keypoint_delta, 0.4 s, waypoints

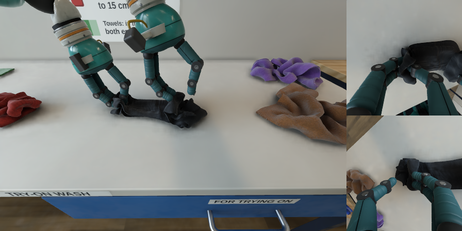R 14 151 263, 35 93 -12, -88 37 29, 32, tips 0 -25 145, 12 24 147, -12 24 146. L -141 206 304, 33 94 -4, 93 -33 -13, 0, tips 0 11 145, 12 -3 146, -12 -4 146. Base. Head 0 40. Camera 1048, 0 64 77, 100 0 0

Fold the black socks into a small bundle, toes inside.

R556449483459524515453503515t500500500i500500500m500500500 L501499501499499501499499501t500477487i500518490m500518490 B500499500
